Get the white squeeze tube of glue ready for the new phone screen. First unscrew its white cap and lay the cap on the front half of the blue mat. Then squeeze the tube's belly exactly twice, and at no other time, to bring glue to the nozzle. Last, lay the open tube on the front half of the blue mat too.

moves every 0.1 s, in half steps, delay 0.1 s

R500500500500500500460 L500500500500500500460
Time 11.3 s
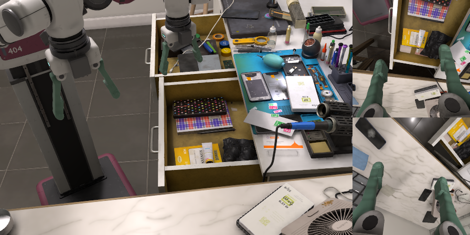C542 R448618391500600500588500547100e396582416 L493657476500600500588500548100e502617532

R500500500500504500460 L501504498498496499460
R500500500500508500460 L504508495496488501460
R500500500500514500500 L509516490494480500500
R500498500500520500500 L513522485491472502500
R500500500500522500460e499506498 L514526481491468502500
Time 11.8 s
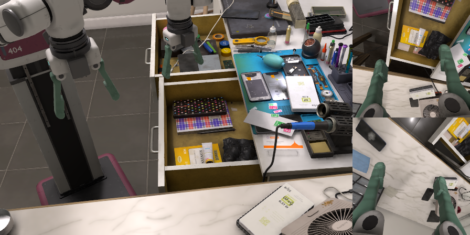C542 R448618391500600500593500538087e396581416 L494660474499600496580503560100e501618534

R498500499500522500460 L514526481489466501500
R498500499500522500460 L514528481489466503460
R498500499500522500460 L514528481489464503460
R499500502500522500463 L513528483489464503460
R499500502500522500500 L511528483488466505467
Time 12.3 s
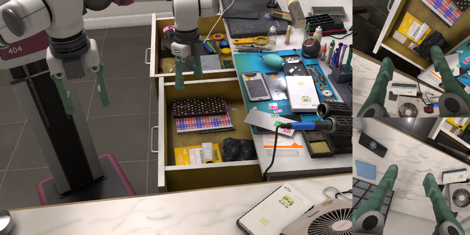C542 R448619391500600500598500519047e396583415 L498667469500599487558511580070e500622535

R500500500500522500500 L511528483490466505500
R500500500500524500500 L513528483490466505500
R500498500500524500500 L511528484488466507500
R500500500500522500500 L510528486488464507500
R498500499500522500500 L510528486490464507500
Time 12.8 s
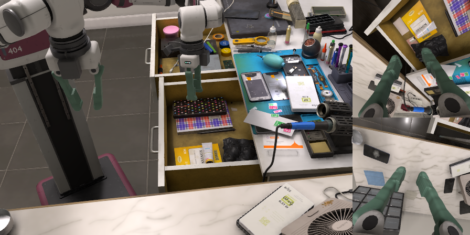C542 R448618391500600500600500497023e396582416 L501675465500597476528523593041e498628536

R498500499500522500500 L510528486489466509500
R500500500500522500500 L510528486489468509500
R500500500500522500500 L510528486489466509500
R500498500500522500500 L508528488488466511500
R500498500500522500500 L508528488488466511500
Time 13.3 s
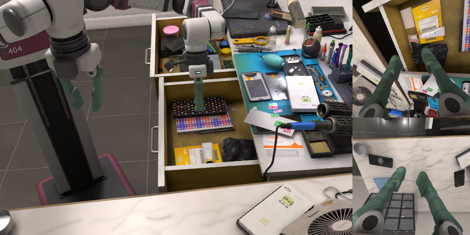C542 R448619391500600500597500474023e396581416 L504684461500594466491534593041e495636538

R500500500500522500500e499506498 L509528490488468511500
R498500499500522500500 L509528490490468514500
R500500500500522500500 L507528490490468514500
R500500500500522500500 L505530489490468514500
R499500502500522500500 L507528490487468515500
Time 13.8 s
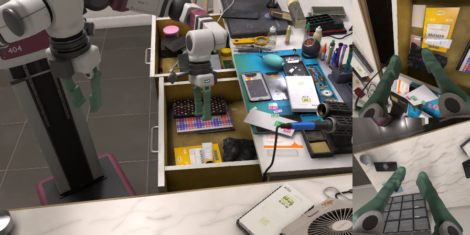C542 R448618391500600500590500456023e396582415 L507691458501591458461539583041e492641539

R499500502500522500500 L507528492487468515500
R500500500500522500500 L506530493489468516500
R498500499500522500500 L505530491489470517500
R498498499500522500500e498500501 L505528491489470517500
R500500500500522500500 L504528493489470517500
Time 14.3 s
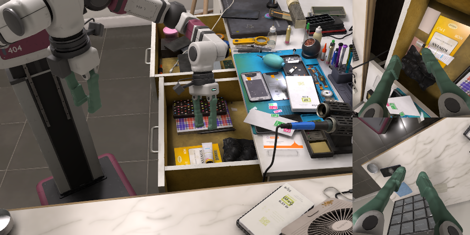C542 R448618391500600500577500436023e396582415 L508700455501585447430538560041e487650540

R500500500500524500500 L504528495488470519500
R500500500500522500500 L504528495488470519500
R500500500500522500500 L504530495488470519500
R498500499500522500500 L504530495490472520500
R498500499500522500500 L504530495489472522500
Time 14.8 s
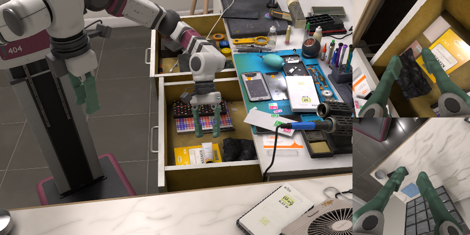C542 R448619391500600500563500422023e396581416 L509708454501580439412529536041e482655540

R500500500500522500500 L501528496487472521500
R500500500500522500500 L501528498489474522500
R500498500500522500500 L502530499489474522500
R500498500500522500500e499510496 L501528496489474522500
R500500500500522500500e500514494 L501526498490478520500
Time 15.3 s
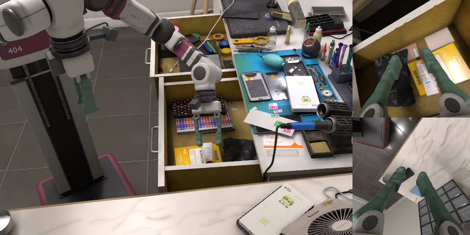C542 R448618391500600500543500410023e396581416 L510717453502572431401509507041e475663538

R500502500500520500500 L501520498492482514500
R500500500500516500500 L501514498495488511500
R499498502500510500500 L500508500498492508500
hold
hold
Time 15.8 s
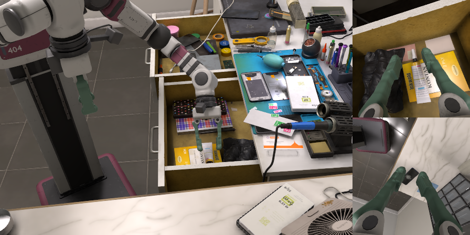C542 R448618391500600500532500405023e396581416 L510720453502569428400500497041e473665536

R499500498
hold
hold
L499508502
L499522502
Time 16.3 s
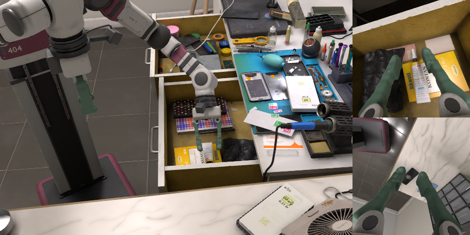C542 R448618391500600500532500405023e396581416 L510720453502570428400500497041e473665536

L499536502
L499544502
L501544502
L500538500
L500532500
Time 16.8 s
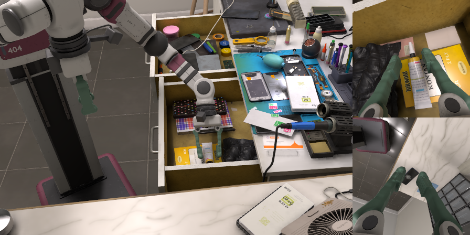C542 R448618391500600500532500405023e396581416 L510732453502569428400499497041e470670530

L500526500
L500518500
L500508500
hold
L500500500500500500477
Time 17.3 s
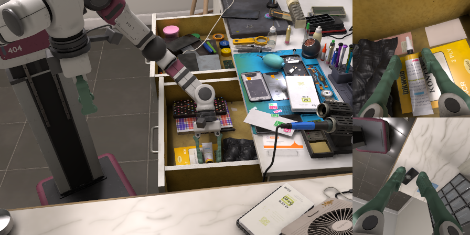C542 R448618391500600500532500405023e396581416 L510736453502570428400500497041e469671527

hold
hold
hold
hold
hold
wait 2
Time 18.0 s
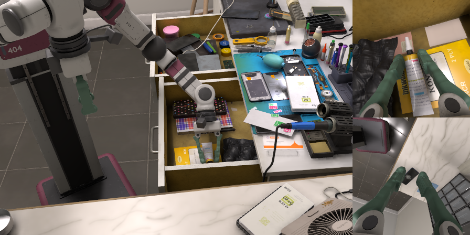C542 R448618391500600500532500405023e396581416 L510736453502570428400500497026e469671527

hold
L500498500500500500490
hold
hold
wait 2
R500502500501502498500 L500478500
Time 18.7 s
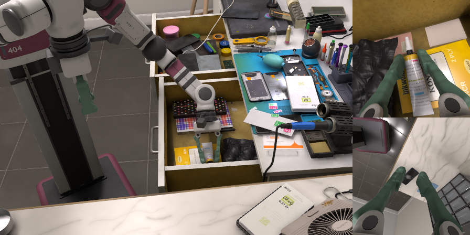C542 R448618391500600500532500405023e396581416 L510736453502570428400500497025e469671527

R502504499501504496500e498512493 L500452500
R505504497504506495500e496502499 L499428502
R505504497506508493500 L498410501498500499500
R507506496507508492500 L499398502
R508508494505510491500 L498396499499500502500
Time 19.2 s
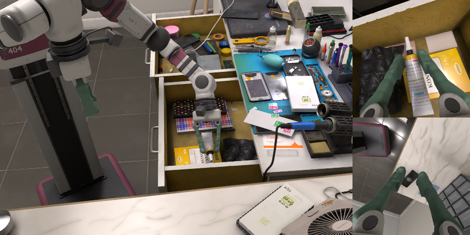C542 R449620391504600503527502404023e395583414 L510718453503570428400501496025e474663539

R510510495505510489500 L494396492500496506500
R510512493507512490500 L488402484499488510500
R510512493509512490500 L485430475499480516500
R510510495507512490500 L482458470498474522500
R510510495508512488500 L480476467497470524500
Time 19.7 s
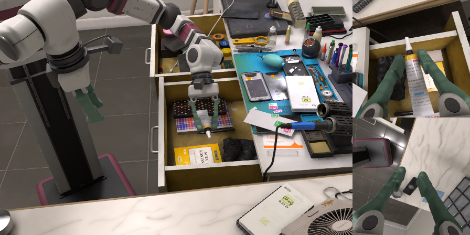C542 R452622389514599509517506402023e393589410 L508695449505570429402491485025e484651543

R510512493508512488500 L479482465499470525500
R510512495507512490500 L477484464499470525500
R507510496509514490500 L479484467499470525500
R507510496509514490500 L480484467499470525500
R507512496507512490500 L479484467501470525500
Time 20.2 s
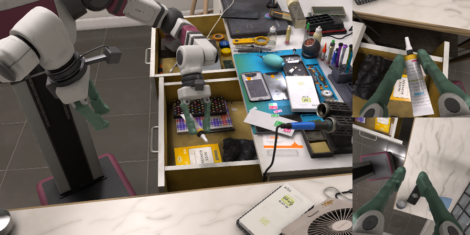C542 R454625388524596513507512401023e392595407 L503690441509570429412472461025e485653538

R505512497507512490500 L479484467501470525500
R503512497509514490500 L479484467499470525500
R501512498509514490500 L478484469499470525500
R500510500507514490500 L478484469499470525500
R500512500507514492500 L479484467500470523500
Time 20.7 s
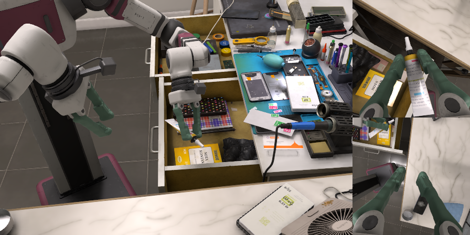C542 R456629387535592517496520402023e389605403 L497686432512573432436454439025e485658527

R498512499509514492500 L480484467500470523500
R498512501509514492500 L479484467499470525500
R495512503509514492500 L479486467501470525500
R495514503509514492500 L478486469499470525500
R493512504509514492500 L478484469500470523500
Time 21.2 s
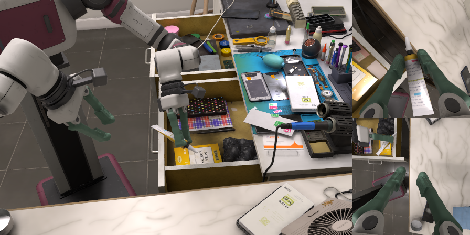C542 R455632387545588518484527405023e386615402 L491682422514575436468442425025e483663513

R492512506507514492500 L479484467500470523500
R491514504507514492500 L479484467499470525500
R490514505509514492500 L479484467499470525500
R490512505508514494500 L479484467500470523500
R490512505508514494500 L479484467500470523500
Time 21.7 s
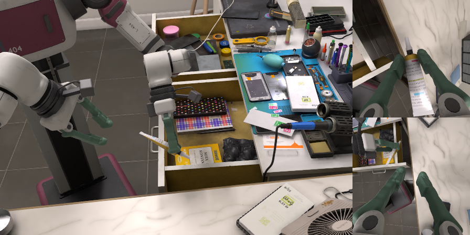C542 R453635388554582517474536410023e381627401 L486678413515578440504439421025e479665498

R490514505508516494500 L478484469500470523500
R488514505508514494500 L478484469499472525500
R490512507508512494500 L479484467499472525500
R498516508506510495500 L479484467500470523500
R505520506503508497500 L479484467498470522500
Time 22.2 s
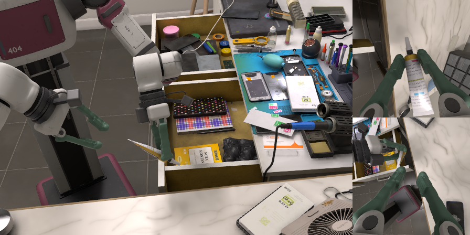C542 R450639389561578515464544418023e377636402 L480674404513582444539444427025e475663484

R511520505502504499500 L479484471498472522500
R513518504 L483486474499476518500
R512514503 L487490481500482515500
R508510502 L491494487499488510500
L495496494
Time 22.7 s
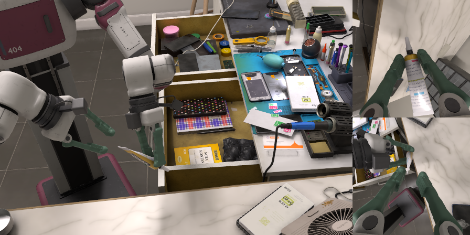C542 R453644391563577514462546420023e378640405 L475671396511584446565453441025e471660474

hold
L500498500500500500500
R500500500 L500500500
R502502501500500500495
R511510505
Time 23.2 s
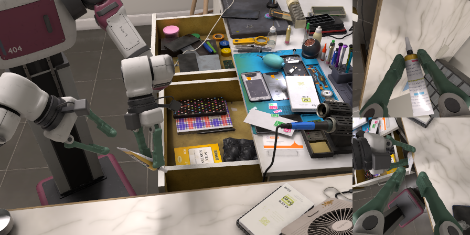C542 R453645391563577514462546420023e378640405 L474670395511584446568454442025e470660473

R519520508499500502500
R524528509
R527530508
R521526506
R516520503
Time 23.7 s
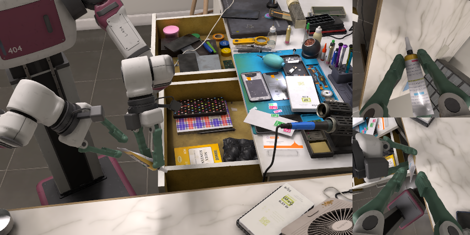C542 R460652393562577514462545420018e381642409 L474670395511584446567454442025e470660473

R508510502
hold
hold
R500500500500500500481
hold
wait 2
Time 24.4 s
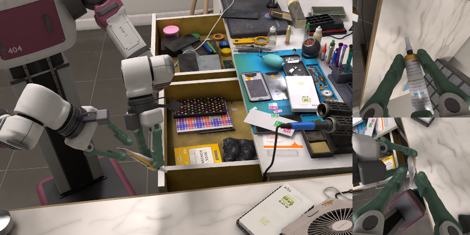C542 R461653393562577514461545420018e382642410 L474670395511584446567454442025e470660473

hold
hold
hold
hold
hold
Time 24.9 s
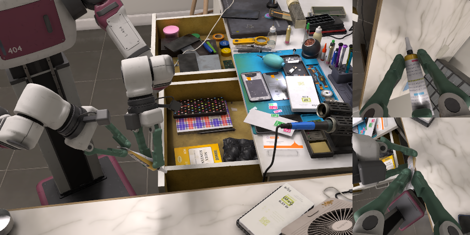C542 R461653393562577514462545420003e382643410 L474670395511584446567454442025e470660473

hold
L499500502500500500511
hold
hold
R498498499
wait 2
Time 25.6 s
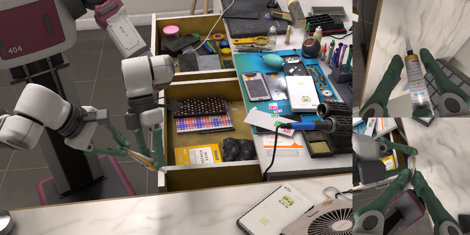C542 R460653393562577514461545420003e382642410 L474670396511584446567454442036e470660473

L504494509500500500504
L511484526
L521476544501502498500
L525472557499508496500
R499500502502502501500 L520478552496518491500
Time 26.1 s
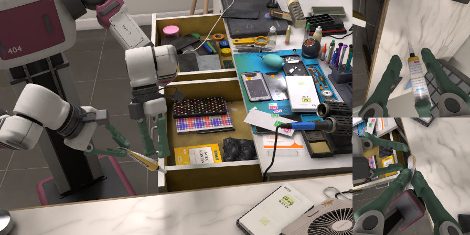C542 R460653393562577514462546420003e382642410 L478666404511583446565453441040e478658480

R499502504508506500500 L509492532496528486500
R496504505516512501500 L499502516494532484500
R496506507524518503500 L497506512494534484500
R495506509528522504500 L497506512494534484500
R495508509528522504500 L498506514494534484500
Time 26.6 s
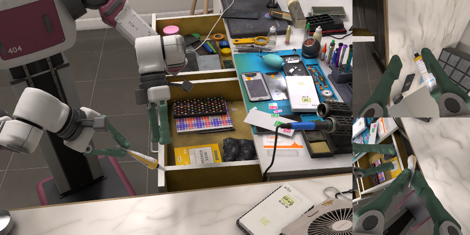C542 R460655394562576519451557434003e381644410 L479666410506579439538442428040e483659490

R495508511530522503500 L498506514492532483500
R495508511530524503500 L498504514493532481500
R495508509530524503500 L496504513495534482500
R495508509530522505500 L496506513494534484500
R495508511530522505500 L498506514494532484500
